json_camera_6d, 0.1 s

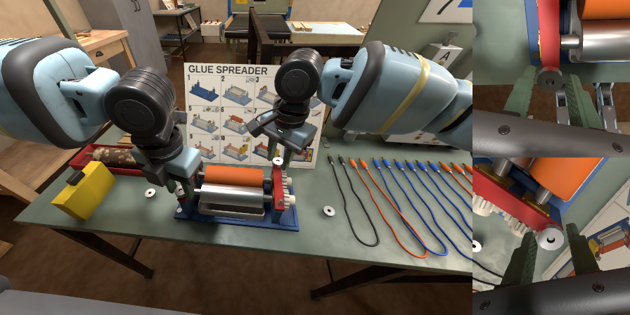R 107 7 436, 1 69 72, -68 -52 51, 35. L -122 71 374, 0 70 72, 94 25 -24, 35. Base. Head 6 46. Camera 428, 0 -70 -72
{"right": {"position": [0.107, 0.007, 0.436], "rotation": [-0.729, 0.497, -0.471, -0.685, -0.522, 0.509], "gripper": 0.035}, "left": {"position": [-0.122, 0.071, 0.374], "rotation": [0.352, -0.671, 0.653, 0.936, 0.254, -0.243], "gripper": 0.035}, "base": [0.000, 0.000, 0.000], "head": [0.100, 0.800]}

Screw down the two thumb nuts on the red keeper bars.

{"right": {"position": [0.108, 0.007, 0.436], "rotation": [-0.330, 0.683, -0.651, -0.944, -0.236, 0.231], "gripper": 0.034}, "left": {"position": [-0.122, 0.071, 0.374], "rotation": [-0.129, -0.711, 0.692, 0.992, -0.090, 0.092], "gripper": 0.035}, "base": [0.000, 0.000, 0.000], "head": [0.099, 0.800]}
